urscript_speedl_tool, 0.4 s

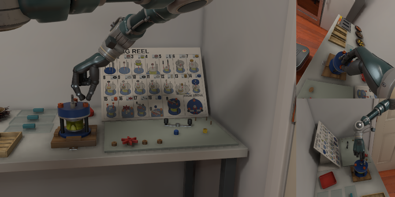R -190 215 836, -7 100 -6, -100 -7 6, 3, tips 15 38 124, 24 56 125, 6 56 125, -10 40 66, -21 39 59. Base. Camera 361, 0 26 97, 100 -1 0

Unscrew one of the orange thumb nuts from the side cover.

speedl(in_tool([0.000, 0.003, 0.006, 0.00, -0.01, 0.62]), a=5)
rq_move(248)
set_thumb([0.000, 0.000, 0.000])
set_index([0.000, 0.000, 0.000])
set_middle([0.000, 0.000, 0.000])
set_ring([0.000, 0.000, 0.000])
set_little([0.000, 0.000, 0.000])
set_base([0.000, 0.000, 0.000])
